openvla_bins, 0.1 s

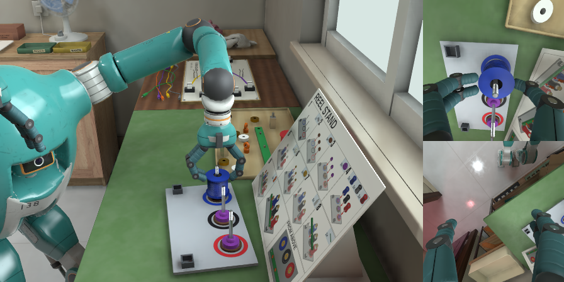R -348 32 710, 2 89 46, 54 -39 74, 126, tips 0 -75 146, 12 74 147, -12 74 147. L 10 87 1051, -2 90 44, 99 -4 13, 54, tips 0 40 139, 12 -31 132, -12 -31 132. Base. Camera 628, -2 -89 -46

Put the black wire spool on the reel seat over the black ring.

128 128 128 128 128 128 255 128 128 128 128 128 128 128 128 128 128 115 123 128 128 128 131 128 128 128 128 128 128 128 128 128 128 128 128
